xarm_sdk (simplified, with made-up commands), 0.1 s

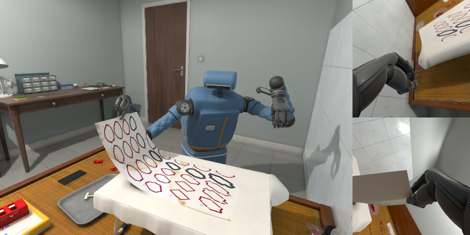R 555 -656 485, 78 -34 -52, 61 26 75, 0, tips 14 37 124, 24 50 125, 6 44 67, -13 42 60. L 670 90 434, 0 0 -100, -94 34 0, 15, tips 17 -31 123, 25 -62 124, 6 -63 124, -14 -63 121. Camera 1436 -623 732, -93 24 -28, 25 97 1
right.set_servo_cartesian([555.0, -655.6, 485.2, 124.8, 24.6, 82.4])
right.set_gripper_position(0)
right.move_thumb(14.5, 37.3, 124.2)
right.move_index(23.7, 49.9, 124.8)
right.move_middle(5.6, 44.0, 66.9)
right.move_ring(-13.4, 41.6, 59.7)
left.set_servo_cartesian([669.9, 90.0, 434.1, 180.0, 0.0, -109.7])
left.set_gripper_position(135)
left.move_thumb(17.0, -30.9, 123.3)
left.move_index(24.9, -62.3, 124.3)
left.move_middle(5.6, -62.9, 124.4)
left.move_ring(-14.0, -63.0, 121.2)

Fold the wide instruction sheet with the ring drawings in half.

right.set_servo_cartesian([538.4, -672.8, 519.1, 127.8, 30.4, 83.3])
right.set_gripper_position(2)
right.move_thumb(17.0, 46.3, 121.7)
right.move_index(22.8, 42.4, 121.2)
right.move_middle(5.6, 44.0, 66.8)
right.move_ring(-13.2, 41.6, 59.6)
left.set_servo_cartesian([669.9, 90.2, 434.1, 180.0, 0.1, -109.7])
left.set_gripper_position(137)
left.move_thumb(17.0, -30.5, 123.4)
left.move_index(24.8, -62.5, 124.4)
left.move_middle(5.6, -63.6, 124.6)
left.move_ring(-14.3, -63.5, 121.2)
